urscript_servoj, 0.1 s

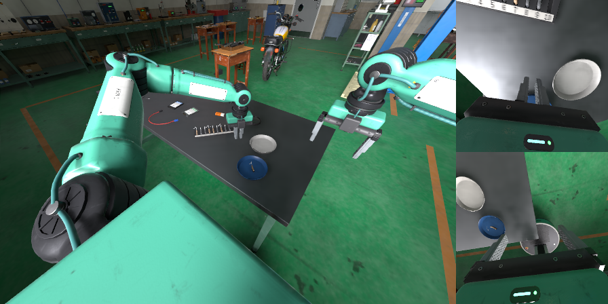R joints 106 16 -92 89 -75 93 -107, 578 10 253, 0 0 -100, 0 -100 0, 110. L joints 109 56 -122 98 99 -72 88, 597 370 86, 0 0 -100, 76 -65 0, 14. Torso joints 577. Camera 119 52 569, 54 43 -72, 62 -78 0
servoj([1.8430, 0.2733, -1.6060, 1.5462, -1.3123, 1.6155, -1.8674]) # right
rq_move(0) # right
servoj([1.8981, 0.9716, -2.1282, 1.7054, 1.7198, -1.2634, 1.5284]) # left
rq_move(222) # left
set_torso([0.577])

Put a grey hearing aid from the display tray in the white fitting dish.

servoj([1.8849, 0.9842, -2.1291, 1.5787, 1.7419, -1.2736, 1.3908]) # left
